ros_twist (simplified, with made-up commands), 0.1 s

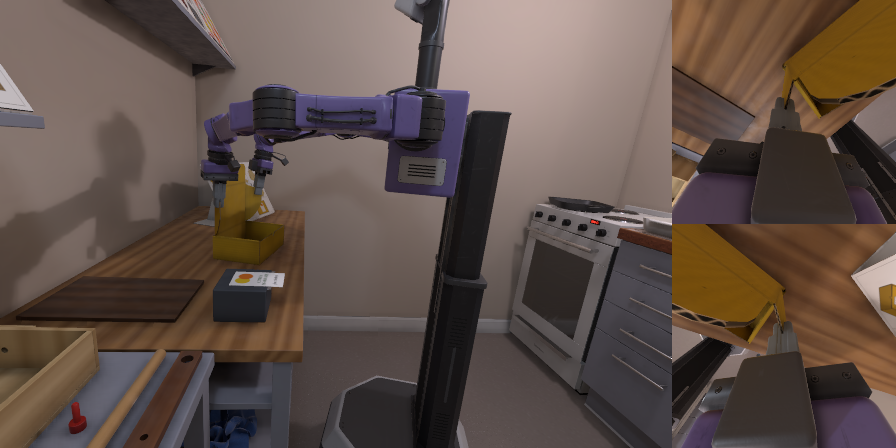R 616 -186 191, 11 11 -99, 74 -67 1, 2. L 613 100 192, 11 -10 -99, -73 -68 -1, 2. Base. Camera 109 967 377, 16 -96 -23, -98 -18 7

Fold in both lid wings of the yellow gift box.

right_twist: {linear: {x: -0.063, y: 0.055, z: -0.013}, angular: {x: 0.05, y: -0.28, z: -1.32}}
right_gripper: {position: 0.000}
left_twist: {linear: {x: -0.061, y: -0.057, z: -0.013}, angular: {x: -0.06, y: -0.26, z: 1.32}}
left_gripper: {position: 0.000}
cmd_vel: {linear: {x: 0.000, y: 0.000}, angular: {z: 0.00}}
